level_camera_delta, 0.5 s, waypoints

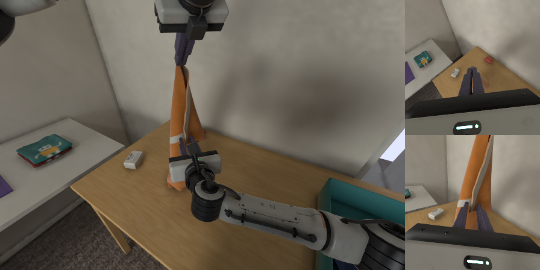R -53 339 437, -24 18 95, 97 0 25, 25. L -59 92 481, -27 71 65, 92 0 39, 4. Base. Head 14 36. Camera 1354, 0 58 81, 100 0 0

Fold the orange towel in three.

R500500500500500500491 L500500500500500500501 B500500500 E500500
